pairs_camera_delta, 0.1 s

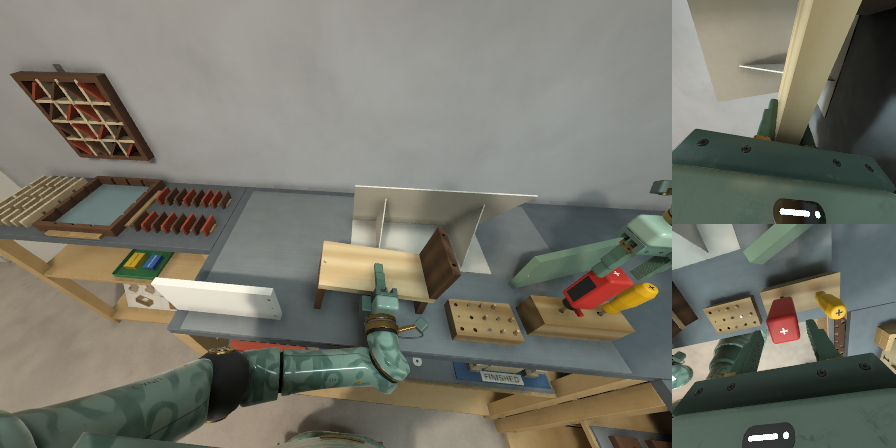R 529 87 446, -1 70 72, 100 7 -6, 60. L 103 120 606, 5 -72 69, -16 68 72, 18. Base. Head 5 46. Camera 626, 0 -70 -72

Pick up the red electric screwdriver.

R: position x=+0 y=+27 z=+26 rotation rx=+0.1 ry=+0.0 rz=-0.1 | L: position x=+0 y=+0 z=-1 rotation rx=+0.4 ry=-0.4 rz=+0.6 grip=-18 | base forward=+0 left=+0 turn_left=+0.0
